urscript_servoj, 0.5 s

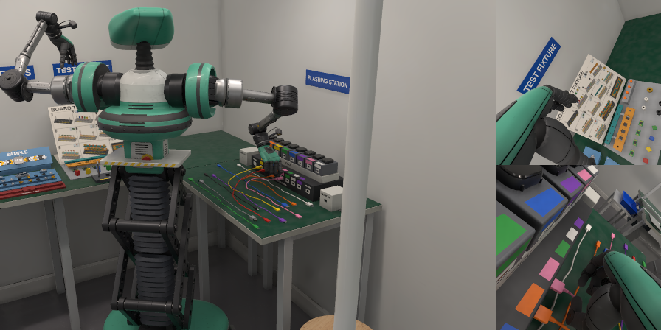R joints 70 73 -102 102 -108 96 -5, 300 -441 50, 0 0 -100, -78 -63 0, 7, tips 17 31 106, 18 63 108, 6 43 74, -10 41 66, -21 39 60. L joints -5 86 53 104 90 -99 11, 371 467 510, 0 0 -100, -100 0 0, 96, tips 15 12 123, 21 -106 124, 4 -106 125, -13 -107 122, -28 -104 102. Torso joints 343. Base. Camera -1636 -569 763, 94 12 -32, 12 -99 0
servoj([1.2300, 1.2774, -1.7828, 1.7748, -1.8834, 1.6798, -0.0859]) # right
rq_move(236) # right
set_thumb([0.017, 0.031, 0.106]) # right
set_index([0.018, 0.063, 0.108]) # right
set_middle([0.006, 0.043, 0.074]) # right
set_ring([-0.010, 0.041, 0.066]) # right
set_little([-0.021, 0.039, 0.060]) # right
servoj([-0.0880, 1.5086, 0.9274, 1.8079, 1.5645, -1.7329, 0.1901]) # left
rq_move(0) # left
set_thumb([0.015, 0.012, 0.123]) # left
set_index([0.021, -0.106, 0.124]) # left
set_middle([0.004, -0.106, 0.125]) # left
set_ring([-0.013, -0.107, 0.122]) # left
set_little([-0.028, -0.104, 0.102]) # left
set_torso([0.343])
set_base([0.000, 0.000, 0.0000])

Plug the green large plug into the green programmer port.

servoj([1.2371, 1.2376, -1.8413, 1.7054, -1.8976, 1.6178, -0.1210]) # right
rq_move(237) # right
set_index([0.018, 0.062, 0.108]) # right
set_little([-0.021, 0.039, 0.059]) # right
servoj([-0.0875, 1.5105, 0.9278, 1.8060, 1.5657, -1.7331, 0.1898]) # left
set_base([0.000, 0.000, -0.0005])
